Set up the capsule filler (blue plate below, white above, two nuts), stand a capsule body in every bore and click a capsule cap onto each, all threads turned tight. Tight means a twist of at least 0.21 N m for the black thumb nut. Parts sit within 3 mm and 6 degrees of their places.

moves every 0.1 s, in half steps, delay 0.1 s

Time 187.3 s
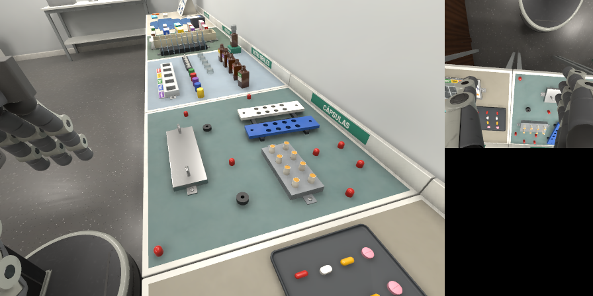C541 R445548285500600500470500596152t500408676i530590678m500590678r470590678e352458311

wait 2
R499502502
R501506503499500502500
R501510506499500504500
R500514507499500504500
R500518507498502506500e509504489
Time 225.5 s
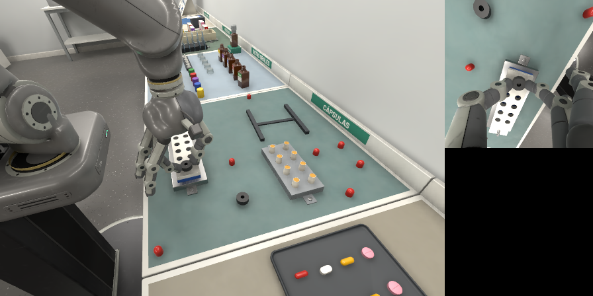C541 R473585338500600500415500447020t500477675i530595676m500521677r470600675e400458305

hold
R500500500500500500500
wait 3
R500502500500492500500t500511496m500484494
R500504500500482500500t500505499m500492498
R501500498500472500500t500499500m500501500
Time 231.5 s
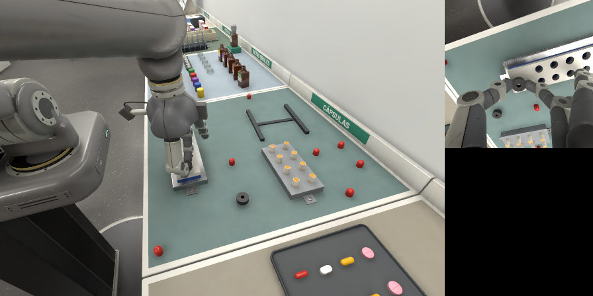C541 R473586338500600500507500600020t500477675i530607670m500520678r470607671e415495261

R500500500500594500500i500497502r500494503e495492504
R498500499500594500500i500495503r500494503
R500500500500592500500e495492504
R500500500500592500500t500512496i500498501r500495502
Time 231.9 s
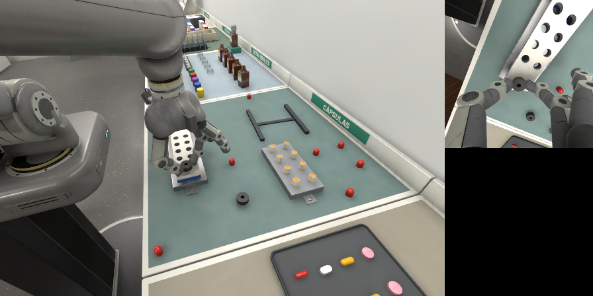C541 R473586338500600500578500563020t500477675i530602674m500520678r470599675e414493262

R498500499500592500500e494490506
R498500499500592500500
R500500500500594500500
R500500500500596500500e494488508
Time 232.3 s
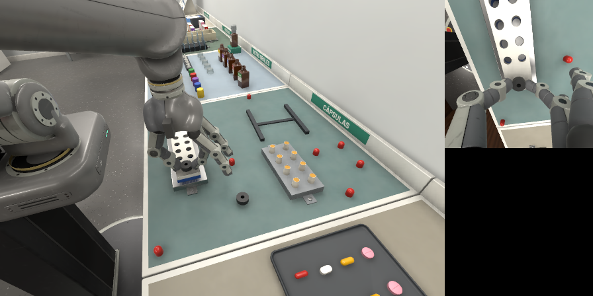C541 R473586338500600500600500505020t500477675i530601674m500520678r470595676e413491264

R498500499500596500500
R498500499500596500500
R499500502500596500500e495484511
R499500502500598500500
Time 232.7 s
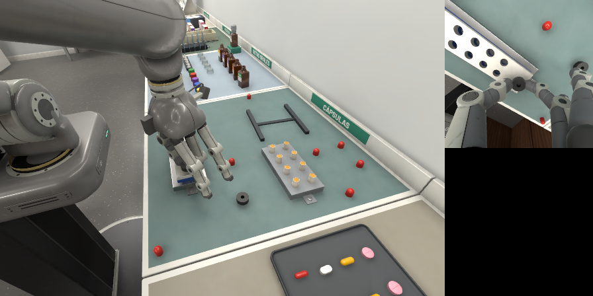C541 R473586338500600500570500429020t500477675i530601674m500520678r470595676e412487267

R498502499500598500500
R500500500500598500500e491482513
R499500502500596500500
R500502500500596500500
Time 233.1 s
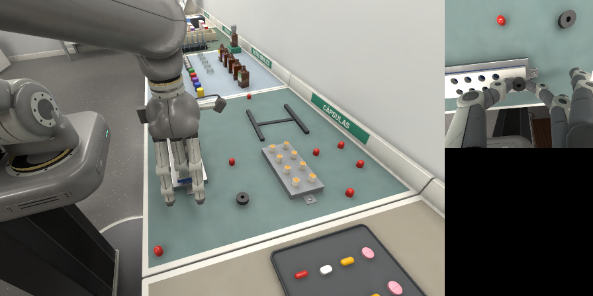C541 R473586338500600500502500400020t500477675i530601674m500520678r470595676e410483270

R499502502501598498500e489478519
R500500500501598498500
R500500500500578500500
R499502502500550500500
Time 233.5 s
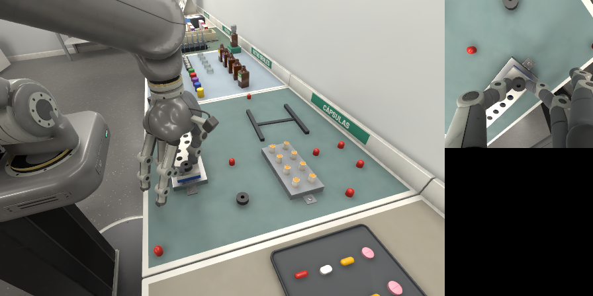C541 R473586338500600500440500420020t500477675i530601674m500520678r470595676e408477275

R500502500500534500500
R500500500500528500500e488472533
R500502500500518500500e487470537
hold
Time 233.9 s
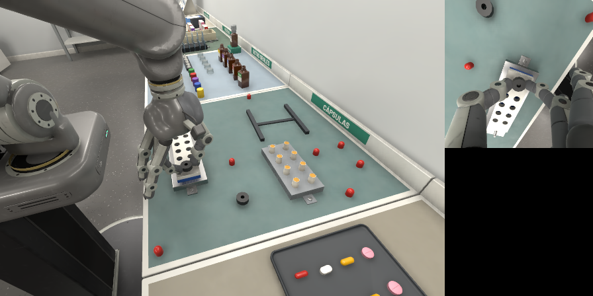C541 R473586338500600500417500445020t500477675i530601674m500520678r470595676e406472281

hold
hold
R499500502500492500500t500510497i500499500m500484495
R500500500500482500500t500504499m500494498
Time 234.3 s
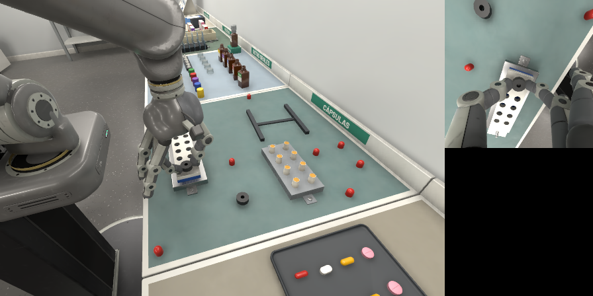C541 R473586338500600500416500446020t500477675i530601674m500520678r470595676e406471283

R500498500500472500500t500499500i500501500m500501500
R499496502500460500500t500498500i500501500m500502500
R500496500500434500500t500497500m500503500
R500496500500410500500t500496500m500503500e509530465
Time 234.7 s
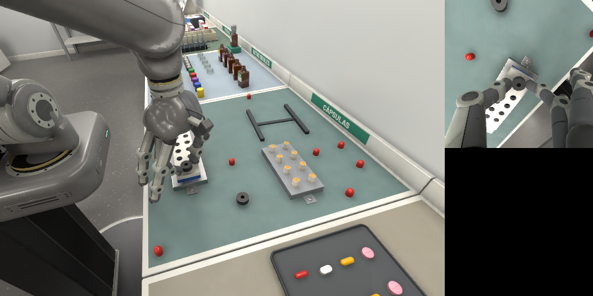C541 R473586338500600500434500425025t500475676i530601674m500523678r470595676e406472281

R500498500500402500500
R500498500500402500500
R500498500500402500500i500511493m500502500r500514492e512528472
R500500500500402500500t500499500i500517489m500502500r500520489
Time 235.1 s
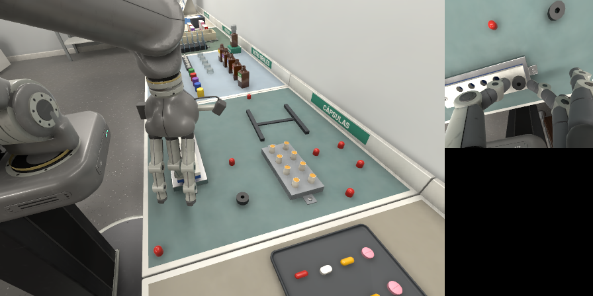C541 R473585338500600500494500400030t500472676i530601674m500525678r470595676e408478274

R500500500500404500500i500517488r500520488
R499498502499404502500i500511492r500517488e511524481
R500498500499404502500i500509493r500511491
R501500498500402500500r500508494
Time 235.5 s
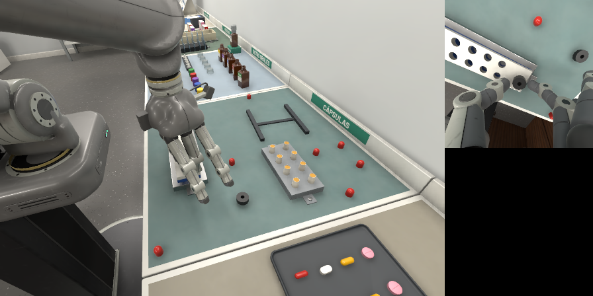C541 R473585338500600500565500424033t500471676i530618663m500527678r470616664e410484269

R500500500500402500500i500504497
R499500502500404500500i500503497r500502499e512520486
R502500501500404500500i500502498
R500500500500404500500
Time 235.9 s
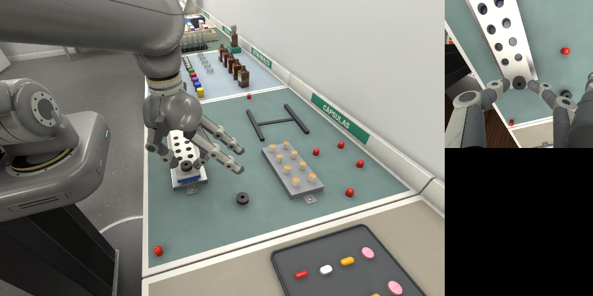C541 R473585338500600500600500499033t500471676i530624658m500527678r470624657e412489265

R500500500499404502500r500501499e518536476
R500500500500404500500r500502498e521546473
R501500498500406500500
R500500500498406499500e508510496
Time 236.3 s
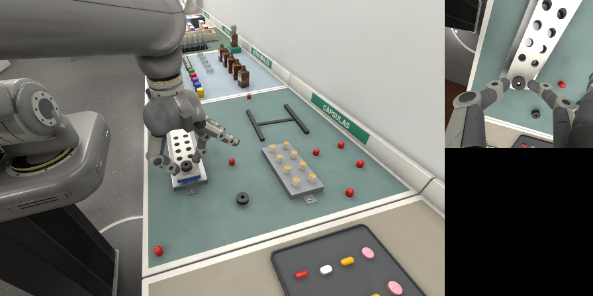C541 R473585338500600501574499567033t500471676i530625657m500527678r470623659e415496261

R499500502500408500500
R500500500500408500500
R500500500498408499500e506506499
R500500500498408499500
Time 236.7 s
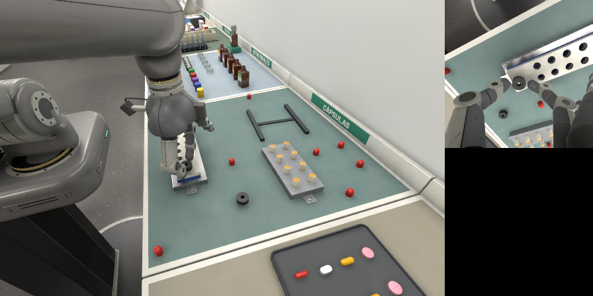C541 R473585338500600500511500599033t500471676i530625657m500527678r470623659e415497260

R501500498499408502500
R500500500499408502500e507506497
R499500502500408500500
R500500500500406500500
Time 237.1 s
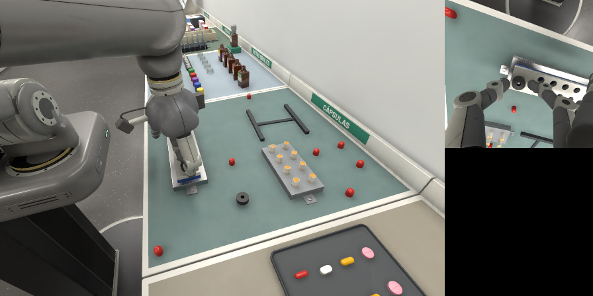C541 R473585338500600500450500587033t500471676i530625657m500527678r470623659e417499259

R500500500500406500500e504504498
R502500501500408500500
R500500500500412500500
R500500500500420500500e501506498
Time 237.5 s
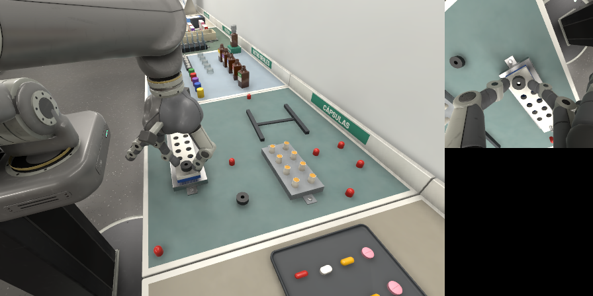C541 R473585338500600500405500531033t500471676i530625657m500527678r470623659e417500258

R500500500500434500500
R500504500500452500500
R500508500498470499500
R500506500500486500500
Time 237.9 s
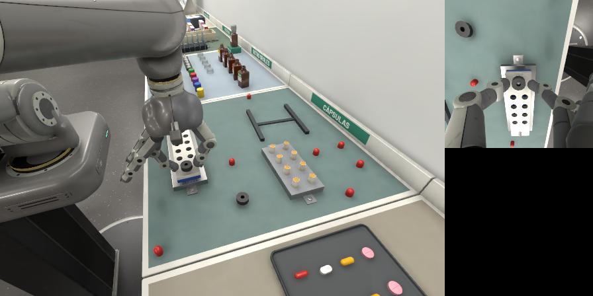C541 R473586338500600500402500478033t500471676i530625657m500527678r470623659e417501258

R500502500500496500500
hold
hold
R499498502500508500500t500505500m500495500r500502498
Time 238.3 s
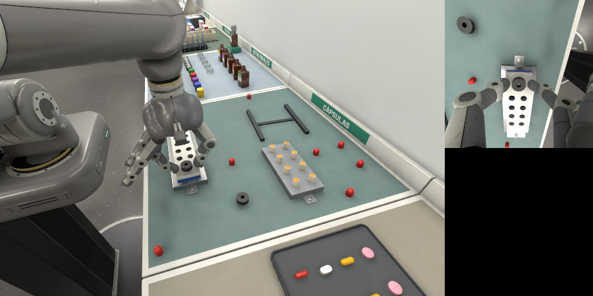C541 R473586338500600500403500474033t500471676i530625657m500527678r470623659e417501258

R499498502500518500500m500496500
R500498500500534500500t500504499i500498502m500493498r500501499e502504497
R500500500500550500500t500502500i500500499m500497500r500503497
R500500500500570500500t500499500i500500499m500495500r500503497
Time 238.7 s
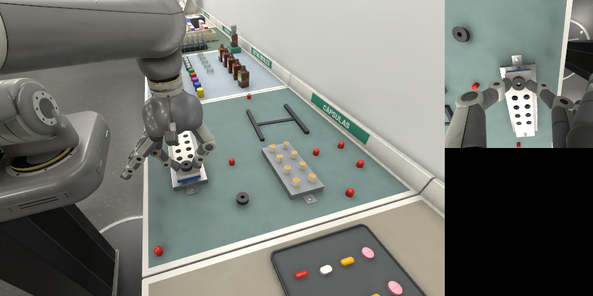C541 R473586338500600500401500489025t500474676i530625657m500523678r470622660e417501258

R500500500500586500500t500504499i500499500m500494498r500502498e499498502
R500500500500592500500t500509497i500496503m500487495r500498501
R500500500500592500500t500514495i500495504m500481492r500495504
R500500500500592500500i500493506r500493505e498500499
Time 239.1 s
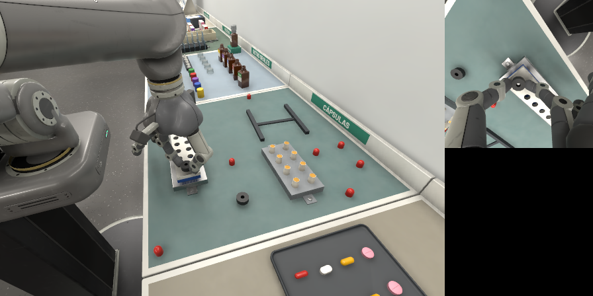C541 R473586338500600500413500549022t500475675i530623658m500521678r470620661e417500259

R500500500500592500500t500513496i500492506r500494504
R500498500500592500500i500492506m500482493r500496502
R500498500500592500500i500492505e497498498
R498500499501594498500i500492505r500503498
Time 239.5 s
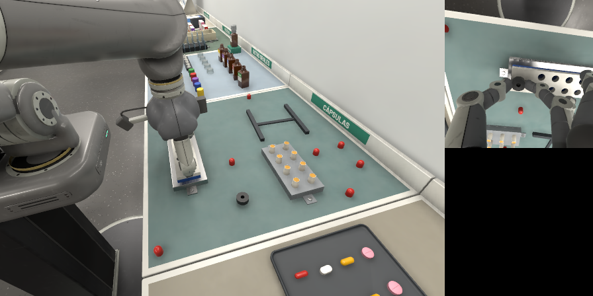C541 R473586338500600499475500597021t500476675i530613666m500520677r470605672e417499259

R498500499500594500500i500492505r500504497
R499498502500592500500e499496502
R499500502500592500500i500494504m500481493
R498500499500594500500i500494504r500505497
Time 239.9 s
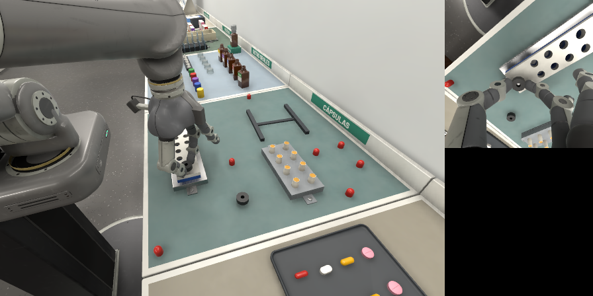C541 R473586338500600500546500589021t500476675i530604671m500520677r470603673e417498260

R499500502500592500500i500493504e496496502
R499500502500592500500i500493504
R499500502500594500500e497496501
R499500502500594500500
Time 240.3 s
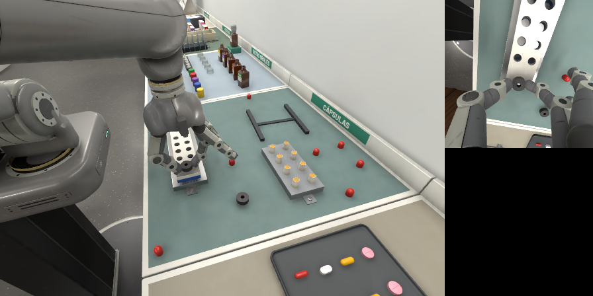C541 R473586338500600500590500545021t500477675i530598675m500521677r470607671e416497261

R497500501501592498500
R499500502501592498500e494494501
R499500502502594501500
R499500502502594501500e498494503
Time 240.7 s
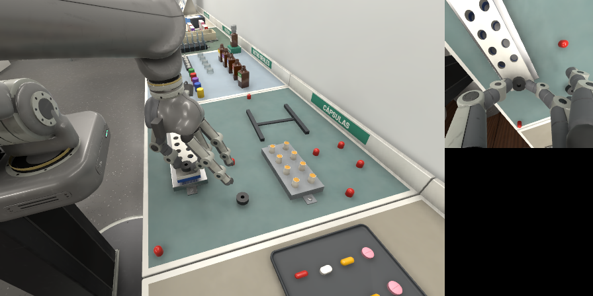C541 R473586338500600500594500465021t500477675i530595676m500521678r470608670e415495261

R499500502500594500500
R499500502500592500500e496490507
R499500502500592500500
R499500502500592500500e496490507
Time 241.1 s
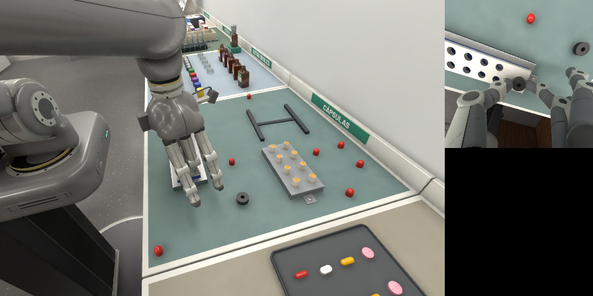C541 R473586338500600500547500412021t500477675i530595676m500521678r470608670e414493263

R499500502500594500500
R500500500500594500500e496488507
R500500500500594500500
R500500500500594500500
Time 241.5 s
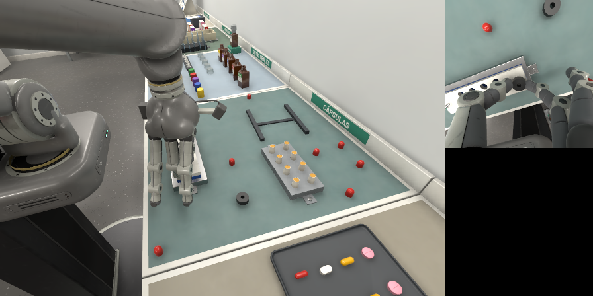C541 R473586338500600500476500403021t500477675i530595676m500521678r470608670e413490264

R499500502500586500500e494488508
R500500500500558500500
R500500500500530500500
R499500502501520498500
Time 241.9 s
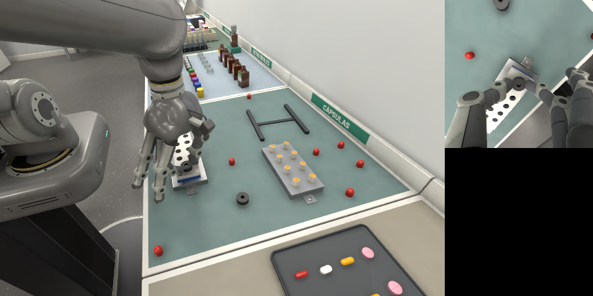C541 R473586338500600500430500429021t500477675i530595676m500521678r470608670e412487267

R499500502501518498500e487474520
R499500502500518500500e478440550
R499500502499520502500e468418580
R500500500500518500500e468424584
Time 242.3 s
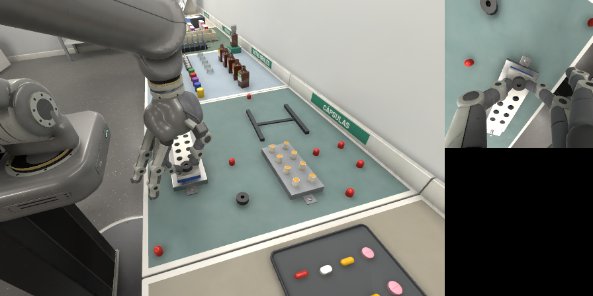C541 R473586338500600500421500439021t500477675i530595676m500521678r470608670e410480272

hold
Re494490513
hold
hold
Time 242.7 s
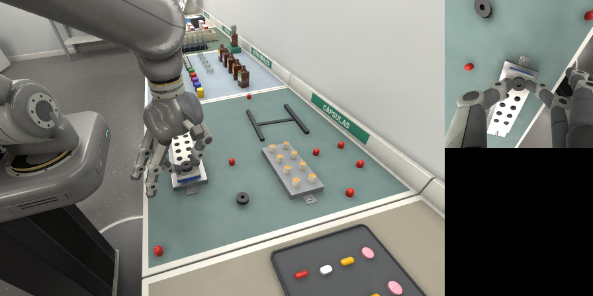C541 R473586338500600500416500445021t500477675i530595676m500521678r470608670e406470284

R500498500500492500500t500507497m500487495
R500498500500484500500t500502499m500497499
R500496500500474500500t500499500m500501500
R500494500500462500500t500498500m500502500
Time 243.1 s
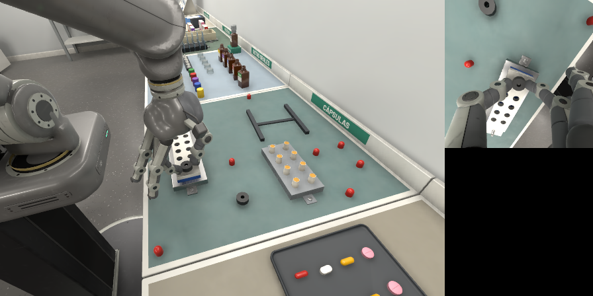C541 R473586338500600500421500438022t500476675i530595676m500522678r470608670e406470283

R500494500500436500500t500497500m500503500
R500496500500410500500t500496500m500504500e509530461
R500498500502402501500m500503500
R500500500500402500500i500508496m500502500r500505497
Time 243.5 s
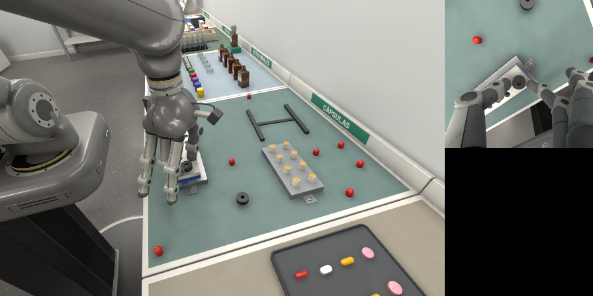C541 R473585338500600500457500410028t500473675i530595676m500525678r470608670e407475278

R499500502500402500500i500517491m500501500r500507495
R499500502500402500500t500499500i500517490m500501500e513530473
R501500498500404500500i500515490r500511491
R500500500500404500500i500512491r500509492
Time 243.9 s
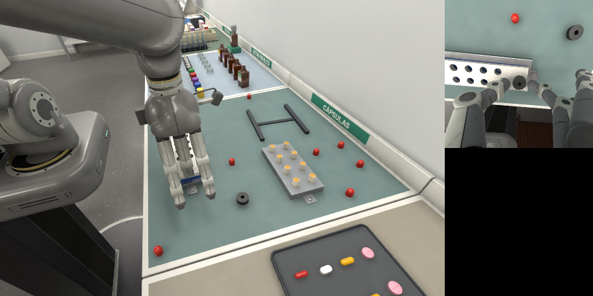C541 R473585338500600500541500409032t500471676i530611668m500527678r470614666e409481271

R499500502500402500500i500511491r500509492e511522483
R500500500500402500500i500508493r500509492
R501500498499404502500r500507494e510520485
R500500500499404502500r500503497
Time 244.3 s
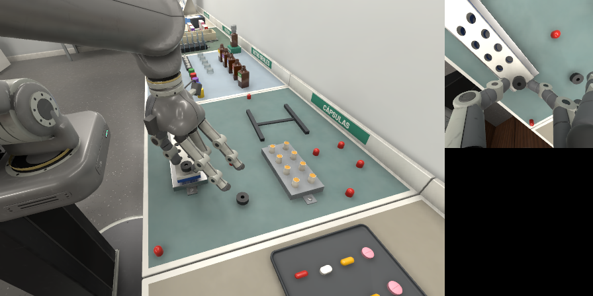C541 R473585338500600500592500461033t500471676i530623658m500527678r470620661e411486267

R499500502500402500500r500505496
R500498500500402500500e508516488
R500500500500404500500r500505496e512526482
R502500501500404500500r500503497e519542474
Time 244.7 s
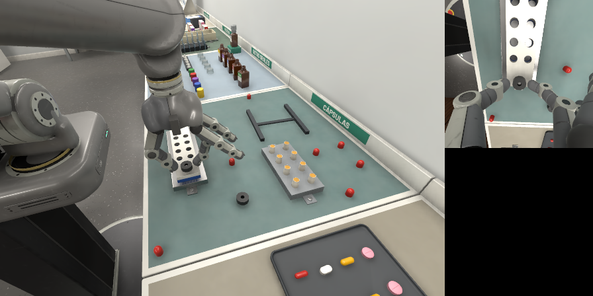C541 R473585338500600500596500527033t500471676i530624657m500527678r470622659e413490264

R500500500500406500500e516536479
R500500500500408500500
R500500500498408499500e505506496
R500500500498408499500
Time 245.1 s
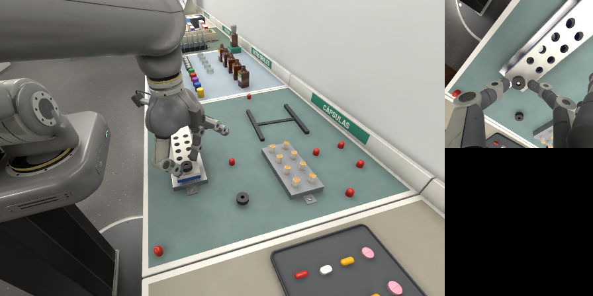C541 R473585338500600500546500589033t500471676i530624657m500527678r470625657e415497260

R500500500500408500500
R500500500499408502500e505508496
R500500500500406500500
R500500500500406500500
